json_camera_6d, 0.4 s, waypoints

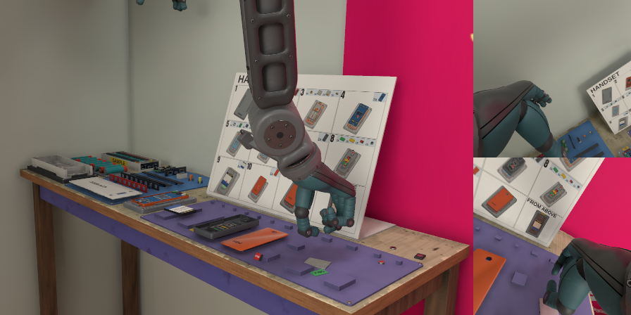R 137 129 780, 0 98 21, 86 -11 49, 4, tips 18 33 106, 18 61 108, 6 44 74, -10 40 66. L -174 -362 1132, -2 98 18, -72 11 -68, 96, tips 15 12 123, 21 -106 124, 4 -106 125, -13 -107 122. Base. Camera 296, 2 -98 -18
{"right": {"position": [0.137, 0.129, 0.780], "rotation": [-0.505, -0.179, 0.845, 0.863, -0.108, 0.493], "gripper": 0.004, "thumb": [0.018, 0.033, 0.106], "index": [0.018, 0.061, 0.108], "middle": [0.006, 0.044, 0.074], "ring": [-0.010, 0.040, 0.066]}, "left": {"position": [-0.174, -0.362, 1.132], "rotation": [0.689, 0.142, -0.711, -0.725, 0.111, -0.680], "gripper": 0.096, "thumb": [0.015, 0.012, 0.123], "index": [0.021, -0.106, 0.124], "middle": [0.004, -0.106, 0.125], "ring": [-0.013, -0.107, 0.122]}, "base": [0.000, 0.000, 0.000]}

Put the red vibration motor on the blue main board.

{"right": {"position": [0.232, 0.160, 0.752], "rotation": [-0.474, -0.173, 0.863, 0.880, -0.108, 0.462], "gripper": 0.004, "thumb": [0.018, 0.033, 0.106], "index": [0.018, 0.060, 0.108], "middle": [0.006, 0.044, 0.074], "ring": [-0.010, 0.040, 0.066]}, "left": {"position": [-0.174, -0.362, 1.132], "rotation": [0.689, 0.143, -0.711, -0.725, 0.111, -0.680], "gripper": 0.096, "thumb": [0.015, 0.012, 0.123], "index": [0.021, -0.106, 0.124], "middle": [0.004, -0.106, 0.125], "ring": [-0.013, -0.107, 0.122]}, "base": [0.000, 0.000, 0.000]}
